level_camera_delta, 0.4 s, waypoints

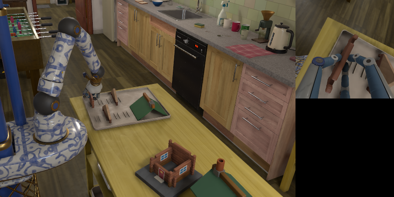R -302 840 1569, -24 84 48, 94 7 34, 15, tips 0 -18 146, 13 8 145, -11 8 145. Base. Camera 900, 2 47 88, 100 -4 0

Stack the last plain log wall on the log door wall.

R540441457500522500485t500504499i499498499m502497499 B500500500
